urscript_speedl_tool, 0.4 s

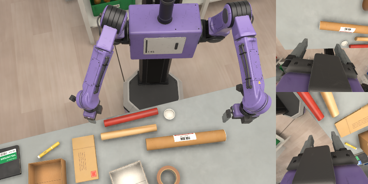R -212 1232 394, -1 100 0, -20 0 -98, 62. L 414 1090 331, 0 100 0, -100 0 -3, 94. Base. Camera 1377, 0 92 38, 100 0 0

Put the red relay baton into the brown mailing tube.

speedl(in_tool([0.131, -0.013, 0.052, 0.00, 0.00, -0.81]), a=5) # right
rq_move(87) # right
speedl(in_tool([0.000, 0.000, 0.000, 0.00, 0.00, 0.00]), a=5) # left
rq_move(0) # left
set_base([0.000, 0.000, 0.000])
